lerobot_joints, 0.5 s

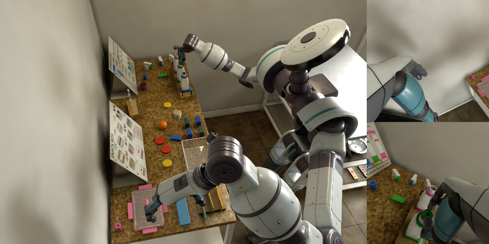R joints 5 43 45 103 13 -98 60, 397 -850 186, 14 1 -99, -3 -100 -2, 9, tips 24 36 134, 26 75 136, 9 55 79. L joints 97 60 -37 97 71 -105 25, 664 446 633, 0 0 -100, -100 0 0, 119, tips 21 14 152, 30 -130 154, 6 -130 154. Torso joints 538. Base. Camera 707 831 1398, -12 -67 -73, -98 21 -3
{"right_j1.pos": 4.5, "right_j2.pos": 42.9, "right_j3.pos": 44.9, "right_j4.pos": 103.4, "right_j5.pos": 12.8, "right_j6.pos": -98.0, "right_j7.pos": 60.0, "right_grip.pos": 7, "right_thumb_x.pos": 23.9, "right_thumb_y.pos": 36.3, "right_thumb_z.pos": 133.8, "right_index_x.pos": 26.5, "right_index_y.pos": 75.4, "right_index_z.pos": 135.6, "right_middle_x.pos": 8.8, "right_middle_y.pos": 55.3, "right_middle_z.pos": 79.4, "left_j1.pos": 96.9, "left_j2.pos": 60.1, "left_j3.pos": -36.7, "left_j4.pos": 97.1, "left_j5.pos": 71.0, "left_j6.pos": -105.2, "left_j7.pos": 24.6, "left_grip.pos": 100, "left_thumb_x.pos": 21.4, "left_thumb_y.pos": 13.5, "left_thumb_z.pos": 151.9, "left_index_x.pos": 29.9, "left_index_y.pos": -129.6, "left_index_z.pos": 153.6, "left_middle_x.pos": 5.8, "left_middle_y.pos": -130.1, "left_middle_z.pos": 154.5, "t1.pos": 538.1, "forward.pos": 0.0, "left.pos": 0.0, "turn_left.pos": 0.0}

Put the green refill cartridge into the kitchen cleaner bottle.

{"right_j1.pos": 4.4, "right_j2.pos": 42.4, "right_j3.pos": 44.7, "right_j4.pos": 103.1, "right_j5.pos": 12.4, "right_j6.pos": -97.3, "right_j7.pos": 60.1, "right_grip.pos": 0, "right_thumb_x.pos": 25.0, "right_thumb_y.pos": 43.1, "right_thumb_z.pos": 131.3, "right_index_x.pos": 27.1, "right_index_y.pos": 70.4, "right_index_z.pos": 133.5, "right_middle_x.pos": 8.8, "right_middle_y.pos": 54.8, "right_middle_z.pos": 80.1, "left_j1.pos": 96.9, "left_j2.pos": 60.1, "left_j3.pos": -36.7, "left_j4.pos": 97.1, "left_j5.pos": 71.0, "left_j6.pos": -105.2, "left_j7.pos": 24.6, "left_grip.pos": 100, "left_thumb_x.pos": 21.4, "left_thumb_y.pos": 13.5, "left_thumb_z.pos": 151.9, "left_index_x.pos": 29.9, "left_index_y.pos": -129.6, "left_index_z.pos": 153.6, "left_middle_x.pos": 5.8, "left_middle_y.pos": -130.1, "left_middle_z.pos": 154.5, "t1.pos": 538.1, "forward.pos": 0.0, "left.pos": 0.0, "turn_left.pos": 0.0}
